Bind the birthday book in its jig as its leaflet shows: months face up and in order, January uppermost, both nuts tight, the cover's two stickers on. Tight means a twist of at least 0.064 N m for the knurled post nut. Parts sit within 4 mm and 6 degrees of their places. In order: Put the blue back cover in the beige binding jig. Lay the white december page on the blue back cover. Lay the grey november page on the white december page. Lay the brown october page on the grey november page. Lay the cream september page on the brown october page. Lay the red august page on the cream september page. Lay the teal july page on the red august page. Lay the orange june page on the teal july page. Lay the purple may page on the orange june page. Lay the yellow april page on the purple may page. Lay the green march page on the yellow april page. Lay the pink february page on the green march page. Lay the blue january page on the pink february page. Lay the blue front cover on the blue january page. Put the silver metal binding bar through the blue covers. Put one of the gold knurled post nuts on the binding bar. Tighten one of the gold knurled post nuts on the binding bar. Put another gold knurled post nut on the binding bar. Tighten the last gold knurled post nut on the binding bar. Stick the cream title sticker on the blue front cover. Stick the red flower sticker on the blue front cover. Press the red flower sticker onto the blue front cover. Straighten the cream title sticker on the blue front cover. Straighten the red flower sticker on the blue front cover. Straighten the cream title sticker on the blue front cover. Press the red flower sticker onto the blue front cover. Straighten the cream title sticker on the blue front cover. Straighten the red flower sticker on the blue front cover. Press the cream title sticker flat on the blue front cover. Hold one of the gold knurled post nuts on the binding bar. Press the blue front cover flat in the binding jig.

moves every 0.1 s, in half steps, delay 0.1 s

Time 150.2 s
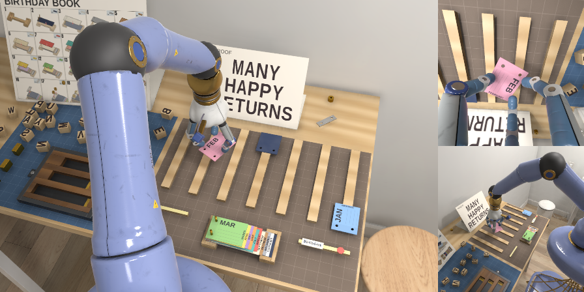C552 R481708417500600501431499573048t500461647i522517649m477517649e457593359

R515498426498564499500e486472475
R517498427498562499500e490474477
R518498425497562501500e490476477
R516498424497560501500
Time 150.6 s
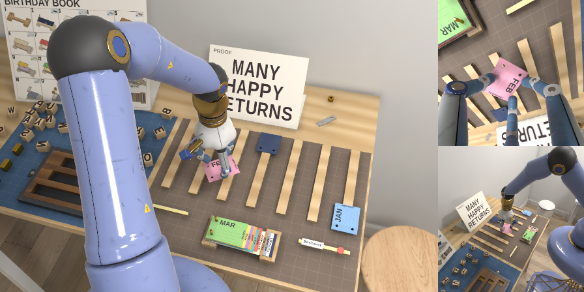C552 R484708403500600501468499595048t500461647i522517649m477517649e454586353

R517498421498556499500
R517500416498552499500
R517502412500540500500
R519502411500528500500
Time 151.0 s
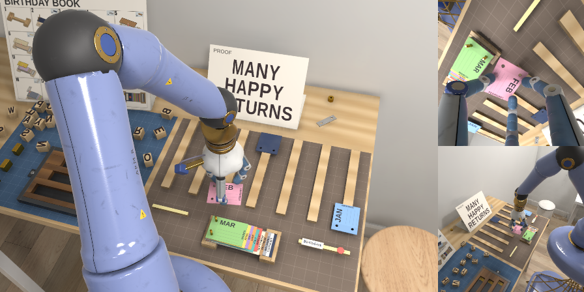C552 R489707383500600501517499598048t500461647i522517649m477517649e454580347

R516504429498514499500
R509508456
R505508476
R503504488
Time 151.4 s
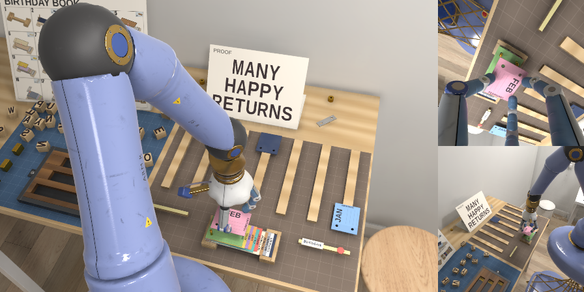C552 R492709368500600501530499595048t500461647i522517649m477517649e460576343

hold
R501500498
hold
R500500500
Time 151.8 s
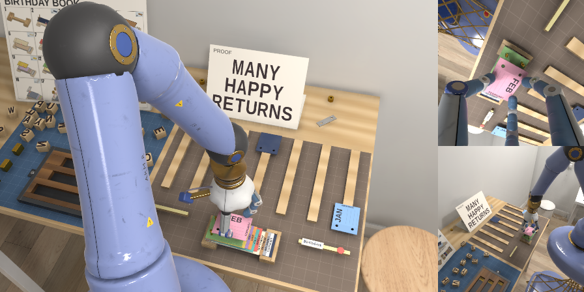C552 R493709366500600500530500595048t500461647i522517649m477517649e460576343

hold
hold
R488500502e485502500
R478502502501500498500
R480504502502500496500
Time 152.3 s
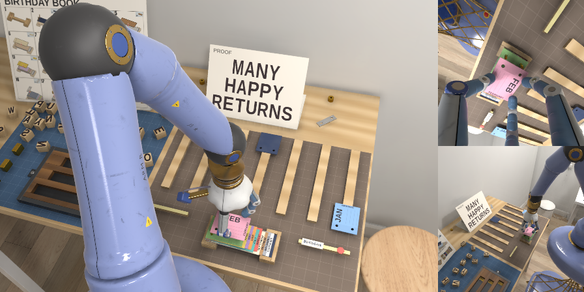C552 R491709366501600500530499595048t500461647i522517649m477517649e459576343

R488504502
R495504502
R498504504
R499502502
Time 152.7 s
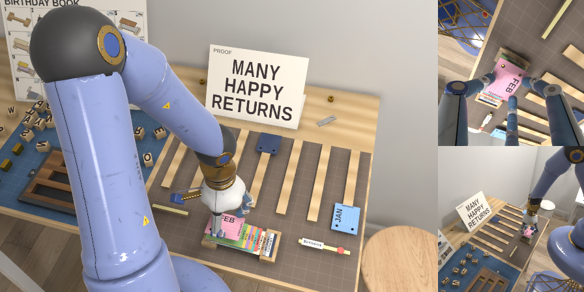C552 R489710367502600501530498595048t500461647i522517649m477517649e457576343

R498502499
R499502497
hold
R502502496
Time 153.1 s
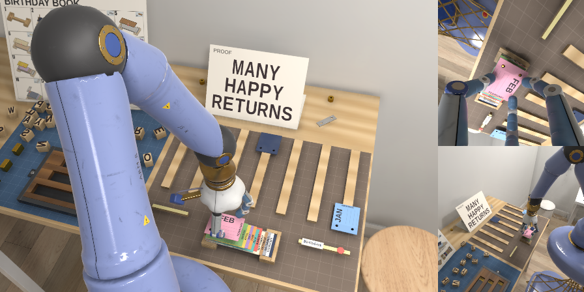C552 R489711367502600501530498595048t500461647i522518649m477517649e457576343

hold
R502500501
R503500503
R501502503
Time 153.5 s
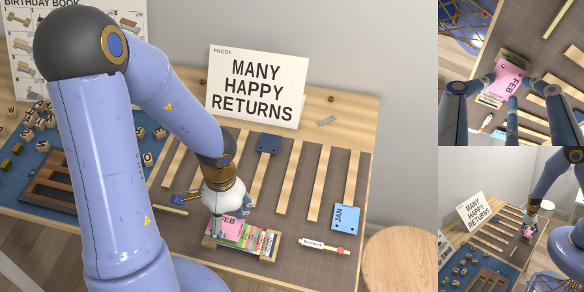C552 R489711367502600501530498595048t500461647i522518649m477517649e457576343

R500504500
R498508499
R498512499
R500514500
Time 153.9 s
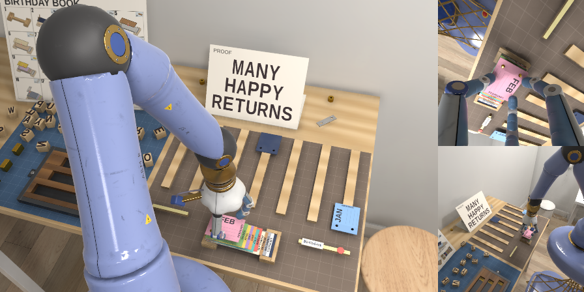C552 R489712367502600501530498595048t500461647i522518649m477517649e458577344

R500512500
R500506500
R500502500
hold
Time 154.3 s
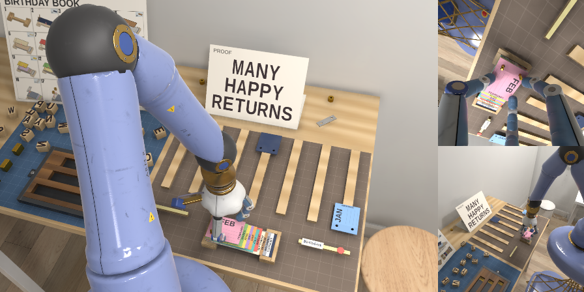C552 R489715367502600501530498595048t500461647i522518649m477517649e459578346

hold
Rt500489500i502501500m498501500
Rt500483501i504502500m496502500
Rt500483501i505503500m495504500
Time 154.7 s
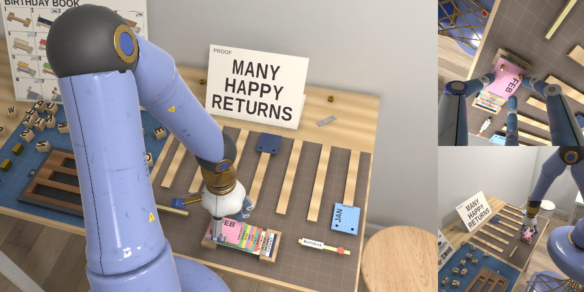C552 R489715367502600501530498595050t500457647i522517649m477517649e459578346

Rt500487499i504501499m497501499
Rt500497499i502498499m499498499
Rt500502499i501497498m499497498
hold
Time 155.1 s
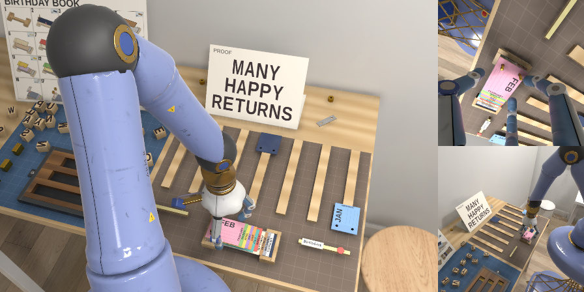C552 R489715367502600501530498595065t500443647i527518648m473518648e459578346

hold
hold
R501498503
R504494506
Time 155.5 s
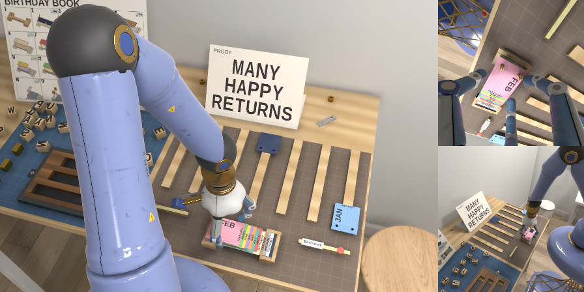C552 R489715367502600501530498595063t500445646i527516647m473516647e459578346

R507480505
R516466502500496500500
R544472503500482500500
R573486506499464502500
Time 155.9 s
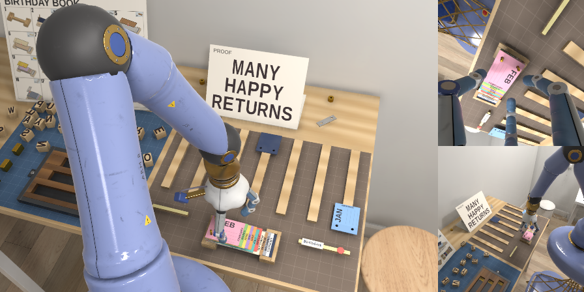C552 R492710368502600501527498596063t500445646i527516647m473516647e458576343

R584498506499450502500
R578502504500440500500e560510512
R572502504500434500500
R569502505500434500500
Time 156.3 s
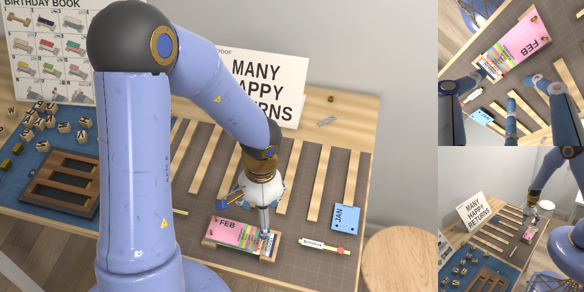C552 R507709369500600501493499600063t500445646i527516647m473516647e471577345

R569502507500432500500
R567500506500432500500
R568502504500432500500
R569502505501432498500
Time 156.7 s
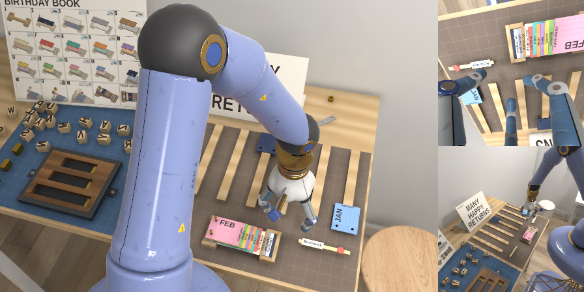C552 R524709370499600501439499579063t500445646i527516647m473516647e484580345

R571502505501436498500e548518498
R576502505500440500500
R584508506500448500500
R582516506501462498500
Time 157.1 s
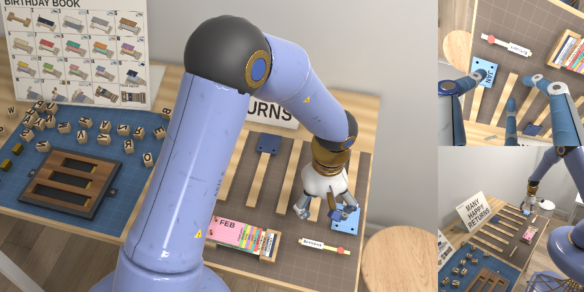C552 R541710372499600500409499542063t500445646i527516647m473516647e496584345

R552528504501480498500
R523536501
R504524500
R500508500
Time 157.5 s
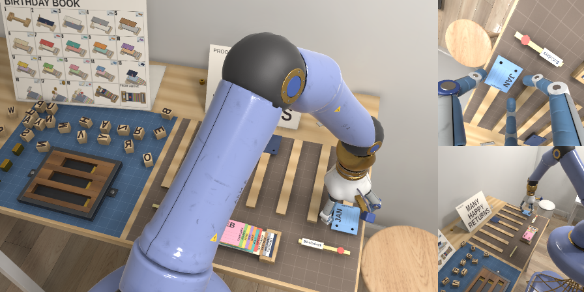C552 R551717373500600500404500529063t500445646i527516647m473516647e506591346

hold
hold
R498510499
R498520499
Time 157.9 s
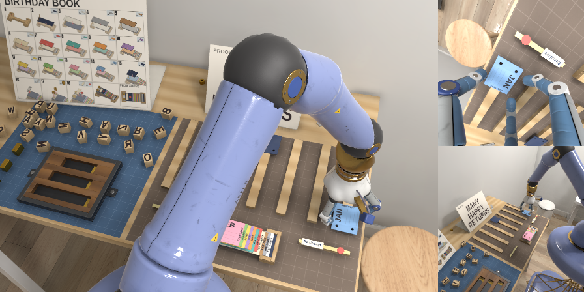C552 R551717373500600500404500529063t500445646i527516647m473516647e507591346

R500520500500502500500
R500514500
R500508500
R500506500
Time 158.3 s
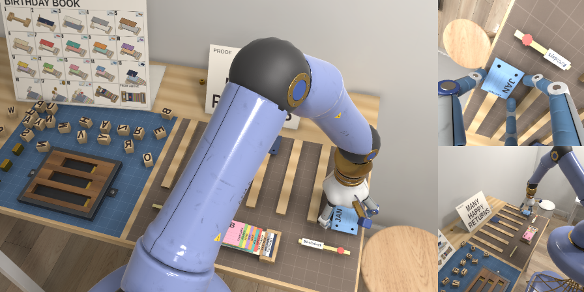C552 R551721373500600500405500530063t500445646i527516647m473516647e508594347

hold
hold
hold
Rt500513501i495497501m505497501
hold
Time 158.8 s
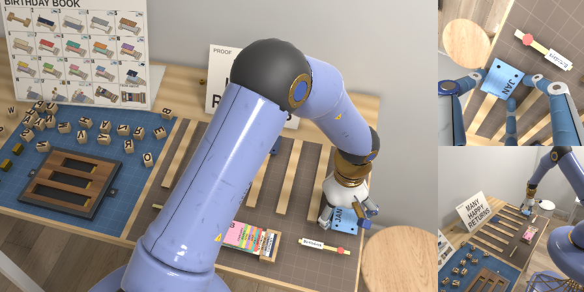C552 R551722373500600500405500530063t500446646i527516647m473516647e508594347

Rt500513500i495496500m505496500
Rt500515498i494495499m506495499
Rt500516497i494494499m506494499
Rt500517497i494493499m505493499
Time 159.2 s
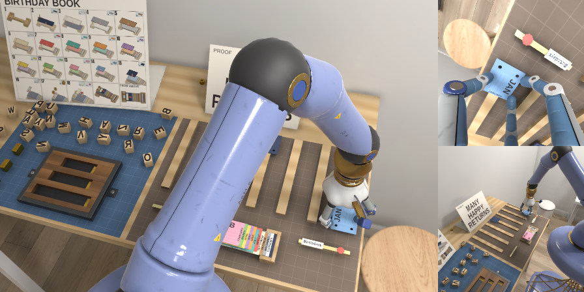C552 R551721373500600500405500530048t500458647i523514648m477515648e508594347

Rt500517496i494491498m505491498
Rt500518495i493489496m506489496
Ri494487496m506488496
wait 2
R500484500
R498464499500502500500
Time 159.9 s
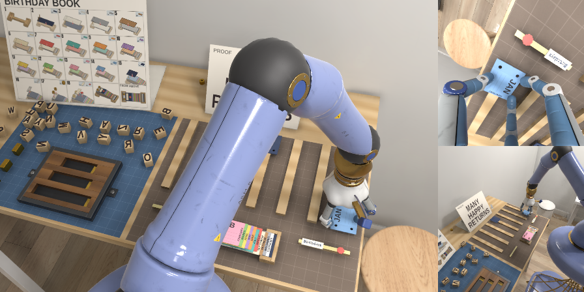C552 R551721372500600500405500530048t500458647i522514648m477514648e508594347

R484444498500516500500e463462491
R467436497500534500500e447456493
R448456496500548500500e443462496
R433482494499558502500e445474503
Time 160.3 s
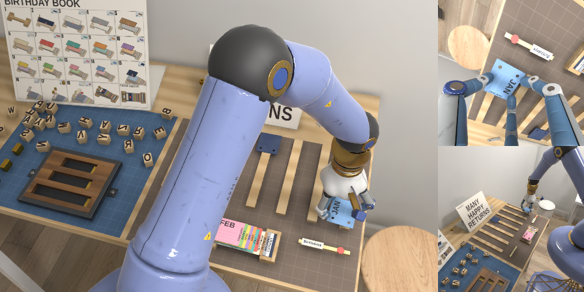C552 R547710372500600500409500543048t500458647i522514648m477514648e501586345

R429494495499564502500
R429498495500568500500
R431500493498568499500
R434498492499568502500
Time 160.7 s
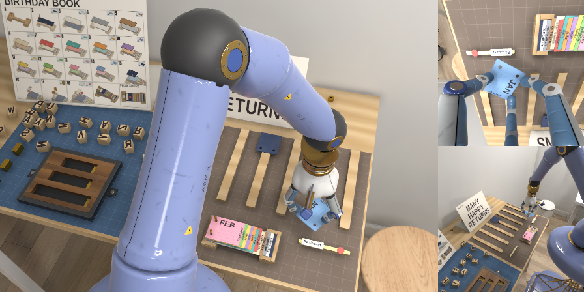C552 R532708371501600501440500580048t500458647i522514648m477514648e488581345

R434498492499566502500
R431498493499566502500
R429498495500566500500e436494502
R425500493500564500500
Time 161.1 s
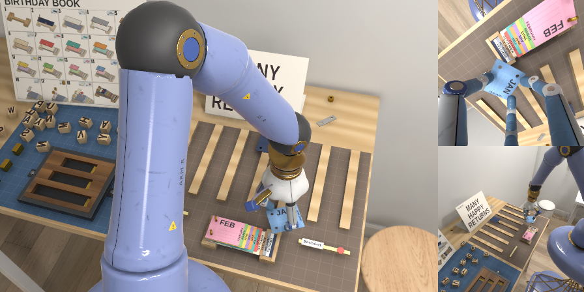C552 R519708369500600501481500598048t500458647i522514648m477514648e477578345

R417500492499552502500
R415502491499538502500
R431506493500522500500
R456508497
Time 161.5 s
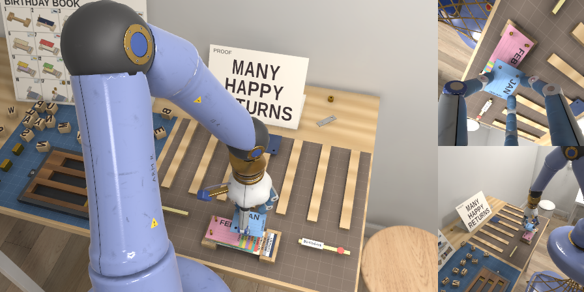C552 R499708367500600501527499596048t500458647i522514648m477514648e463576343

R477506499
R487504499499498502500
hold
R498500499
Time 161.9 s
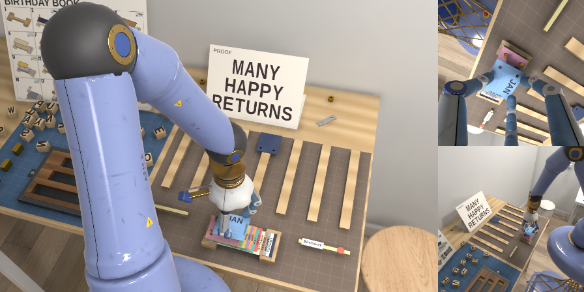C552 R492709367500600501530499595048t500458647i522514648m477514648e460576343

hold
hold
R490500504499502497500
R477502508
R480504507499502497500
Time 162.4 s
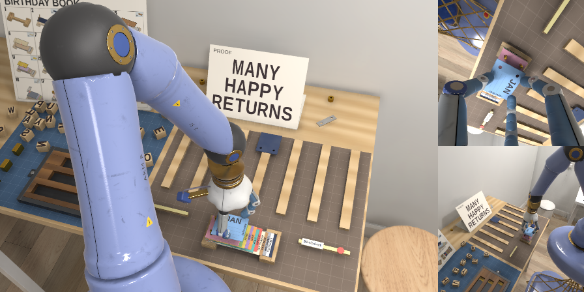C552 R491709367501600500530500595048t500458647i522514648m477514648e459576343

R490504504
R497504503
R499504502
R499504502
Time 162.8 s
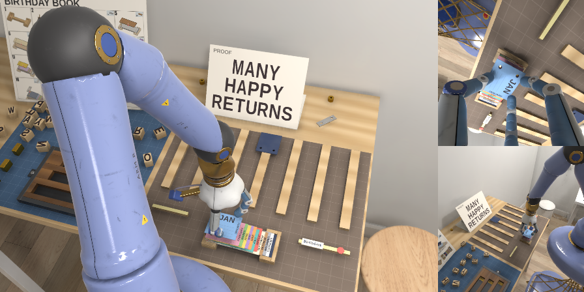C552 R488710368502600499531500595048t500458647i522514648m477514648e456577343

R498502499
hold
R499500497
R500502496
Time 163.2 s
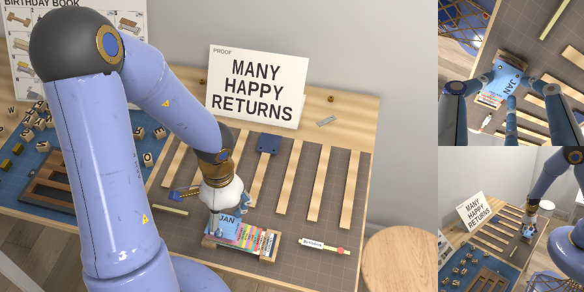C552 R488711368502600500531500595048t500458647i522514648m477514648e456577344

R502502496
R503500499
R504500502
R501502503
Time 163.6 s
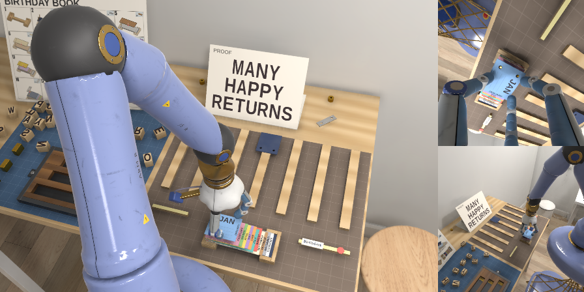C552 R488711367502600500531500595048t500458647i522514648m477514648e457577344

R497506501
R498512499
R500516500
R500512500
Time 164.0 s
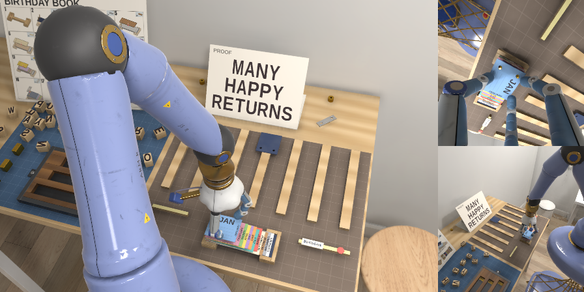C552 R488712368502600499531500595047t500458647i522514648m477514648e457578345

R500510500
Rm507490496
Ri496489498m506492497
Rt500516496i498493499
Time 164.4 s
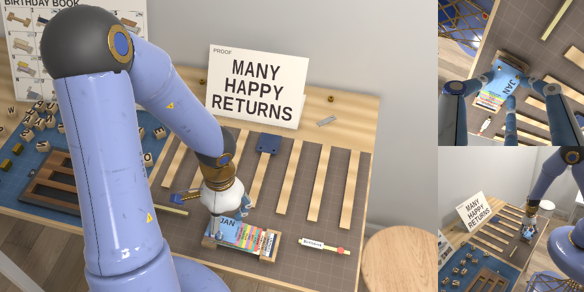C552 R488713368501600500531500595047t500458647i521514647m477514648e458578345

hold
hold
R501506503
R501502503
R502502501
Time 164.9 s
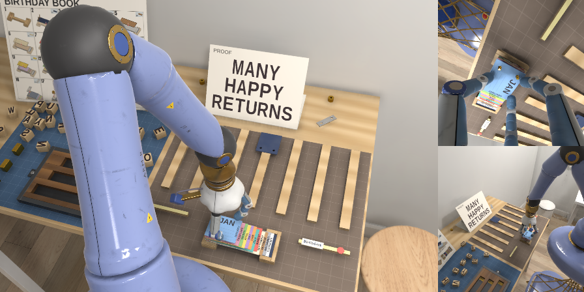C552 R488713368501600500531500595047t500458647i522514647m477514648e458578346

R503502499
R501502498
R499502497
R496500498501500498500
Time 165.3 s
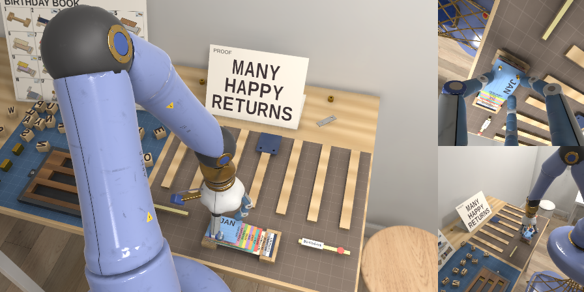C552 R488714368501600499531500595047t500458646i522514648m478515648e458578346

R497500503i498494498
hold
R502502501t500516496
hold
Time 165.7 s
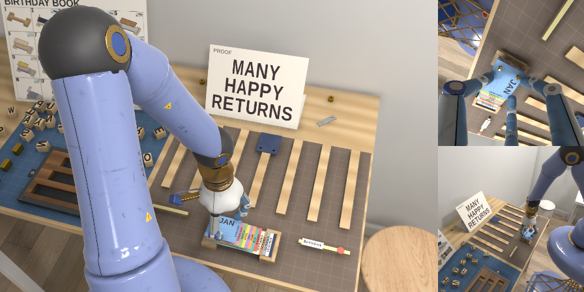C552 R488714368502600500531500595047t500458646i522515648m478515648e457578346

R502502501
R500502500
hold
hold
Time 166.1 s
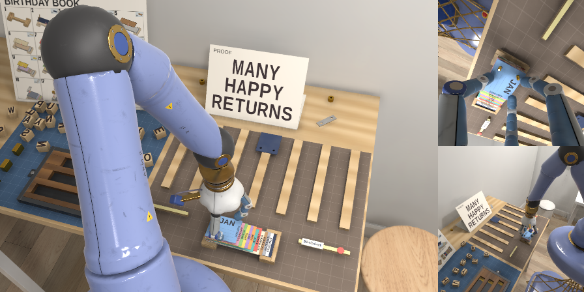C552 R488714368502600500531500595047t500459646i522515648m478515648e458579346

hold
Rt500485500i506503500m494503500
Rt500483501
Rt500483500i506504500m494504500
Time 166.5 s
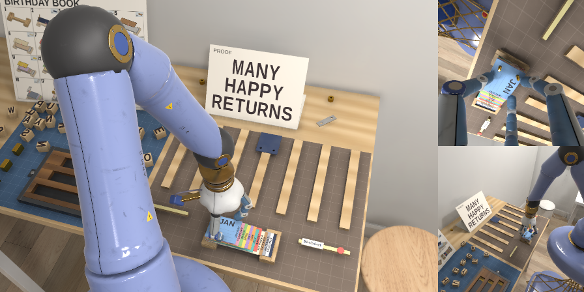C552 R488714368502600500531500595053t500453647i524515647m476515648e458579346

Ri502501499m497502499
Rt500500499m499499499
Rt500504500i500499500m500498499
Ri500499500
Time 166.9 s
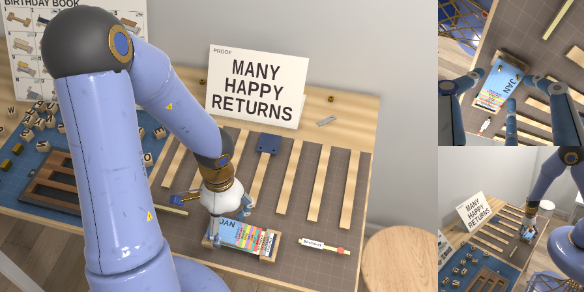C552 R488714368502600500531500595066t500442646i528517647m472517647e458579346

hold
hold
R501498503
R502494505
R505478509e482496491
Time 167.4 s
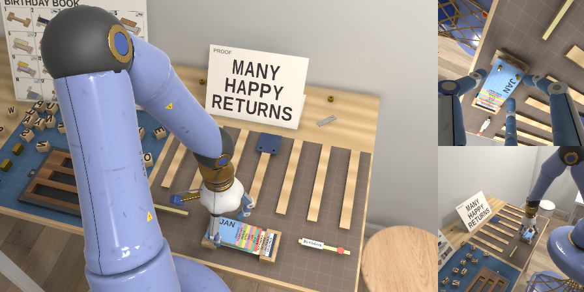C552 R488714368502600500531500595064t500445646i528517647m472516647e458579346

R508466518500498500500
R518476546500482500500
R531490573500464500500
R535500579499450502500
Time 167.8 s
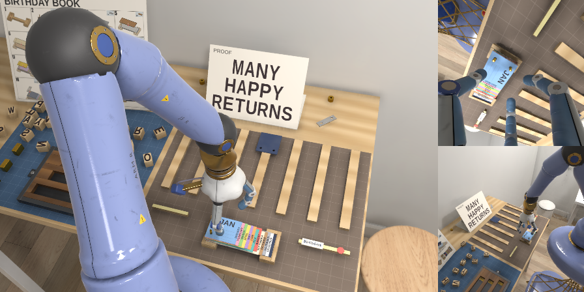C552 R490709373502600500525499597064t500445646i528517647m472516647e455578345

R531502573499440502500
R530502570502434501500
R528502568502432501500e529524525
R527502565502432501500e529526525
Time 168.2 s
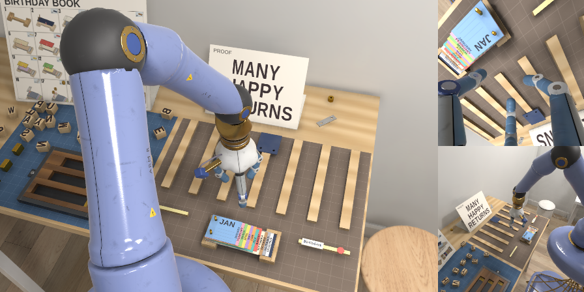C552 R496709388501600499488501599064t500445646i528517647m472516647e461584352

R525502564502434501500
R527502565502432501500
R527502567502432501500
R528502570500436500500
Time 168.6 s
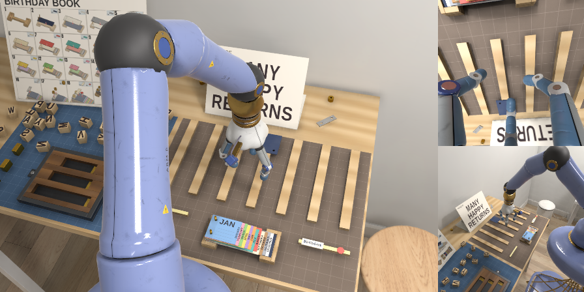C552 R503710405500600500435500576064t500445646i528517647m472516647e468590358

R531502573500440500500
R533508578502450501500e535554531
R533514578502462501500e531566534
R521528554502480501500
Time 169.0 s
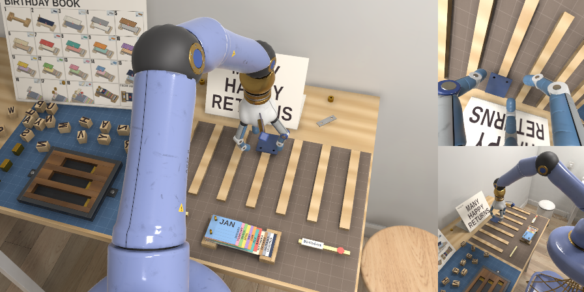C552 R509710422500600499408500539064t500445646i528517647m472516647e477600364

R510538523
R501526507503500499500
R499508502
hold
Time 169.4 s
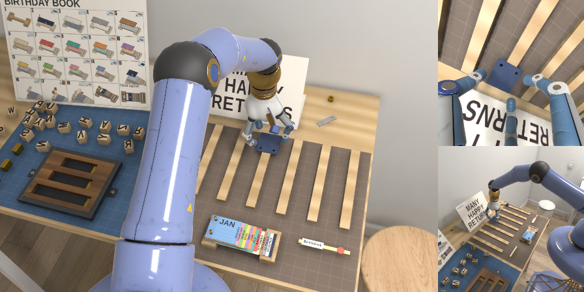C552 R512717429500600499405500530064t500445646i528517647m472516647e480610369

hold
R498510499
R496520498
R498520499
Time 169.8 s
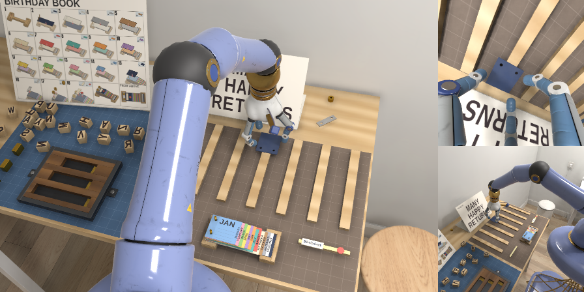C552 R512718429500600500405500530064t500445646i528517647m472516647e480610369

R498514499
R500510500
R500506500
hold
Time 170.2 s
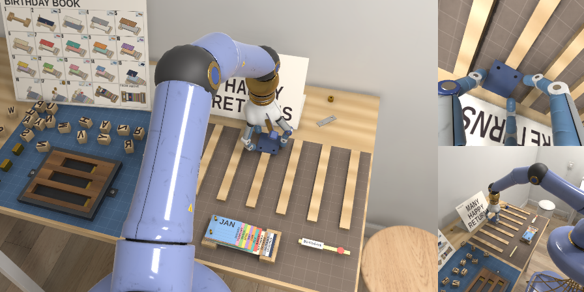C552 R512721429500600500405500530064t500445646i528517647m472516647e480612370

hold
hold
Rt500514500i495497500m505497500
hold
Rt500513500i495497500m506497500
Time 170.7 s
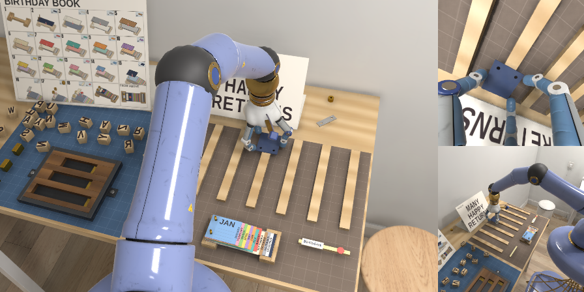C552 R512721429500600500405500530060t500449647i527516647m473516647e480612370

Rt500513499i496496501m505497501
Rt500513499m504496501
Rt500514498i496495501m504495500
Rt500516497i495493499m505493499
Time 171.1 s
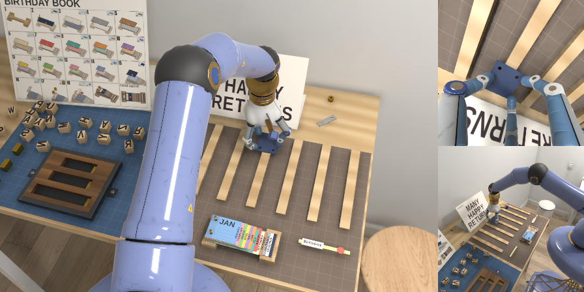C552 R512721429500600500405500530049t500459647i524515649m477515649e480612370

Rt500517495
Rt500518495
hold
hold
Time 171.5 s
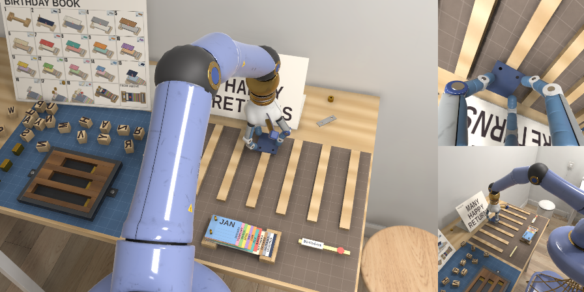C552 R512721429501600500405500530049t500460647i523516650m477516650e480612370

R498484499
R497462497499502502500
R493442480500516500500
R486436460500534500500
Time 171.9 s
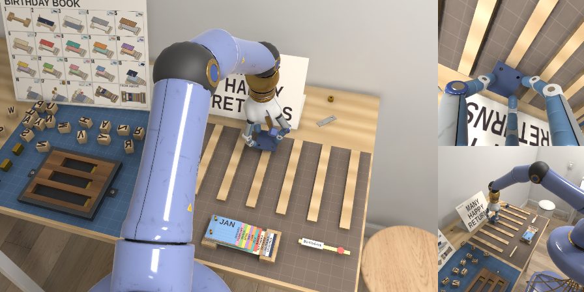C552 R512717429500600500405500531049t500461647i523517650m477517650e480609368

R477456439500550500500
R476484427499560502500e459448473
R475496425497564501500
R476498427498566499500
